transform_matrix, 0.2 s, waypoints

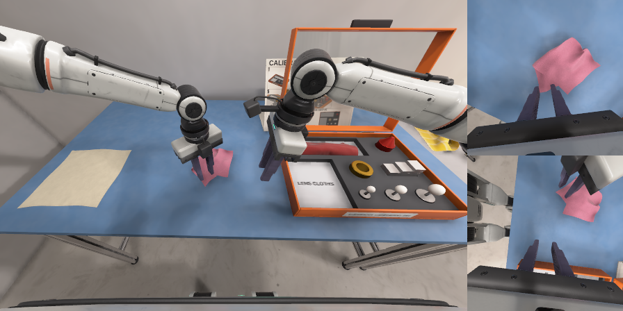R 411 -88 122, 0 14 -99, 100 -2 0, 34. L 459 95 43, -1 0 -100, 62 -78 0, 30. Base. Head 0 48. Camera 149 0 476, 67 0 -74, 0 -100 0
right matrix: 0.020 1.000 0.004 0.411 0.990 -0.021 0.140 -0.088 0.140 0.001 -0.990 0.122; gripper: 0.034
left matrix: 0.784 0.621 -0.005 0.459 0.621 -0.784 -0.001 0.095 -0.004 -0.003 -1.000 0.043; gripper: 0.030
base: 0.000 0.000 0.000
head: -0.001 0.836

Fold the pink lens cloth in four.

left matrix: 0.769 0.639 -0.001 0.459 0.639 -0.769 -0.004 0.095 -0.003 0.002 -1.000 0.039
